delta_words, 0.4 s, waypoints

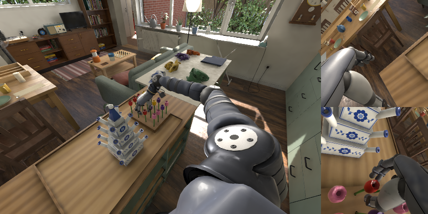R -101 558 555, 0 100 0, -92 0 -38, 35, tips 15 22 124, 23 72 125, 6 73 125, -10 41 66, -22 39 59. L -553 252 42, 0 100 0, 72 0 -70, 96, tips 15 12 123, 21 -106 124, 4 -106 125, -13 -107 122, -28 -104 102. Base. Head -46 43. Camera 707, 0 68 73, 100 0 0

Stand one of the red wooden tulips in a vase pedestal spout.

R down 4 near 1 tipaway 0 close 13t500506500i500492500m500493501r500500500l500500500 L right 0 B500500500 E500500
